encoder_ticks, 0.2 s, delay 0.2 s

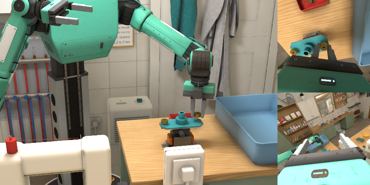R joints 42 34 -3 141 -118 73 28, 500 -167 504, 73 68 -7, 67 -72 -17, 110. L joints 59 28 -52 82 -121 105 172, 675 203 126, 1 -1 -100, 74 67 0, 26. Torso joints 743. Base. Camera 1683 -672 733, -79 48 -37, 52 85 0
2527,2433,2017,3652,702,2884,2368,110,2719,2370,1454,2984,674,3239,4010,26,743,0,0,2048

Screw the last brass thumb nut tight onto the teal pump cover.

2527,2432,2017,3652,702,2884,2368,110,2716,2369,1451,2978,671,3232,4006,0,743,0,0,2048
